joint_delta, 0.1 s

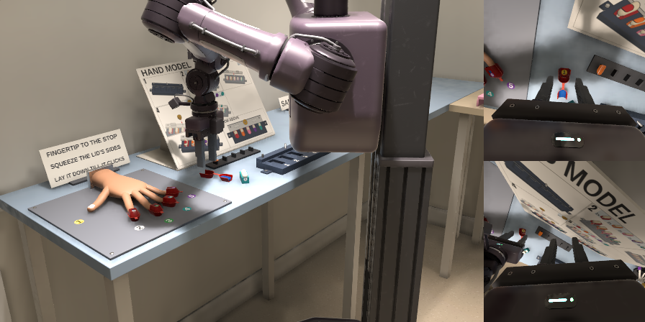R joints 157 51 -138 118 -84 37 -41, 403 -282 216, 0 0 -100, 4 -100 0, 30. L joints 114 -5 -109 101 -65 19 -6, 358 -94 49, 0 0 -100, -38 -93 0, 43. Torso joints 621. Base. Camera 93 1110 493, 13 -93 -34, -99 -13 -3

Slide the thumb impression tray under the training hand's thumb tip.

L477492480495514474500500 B500500500
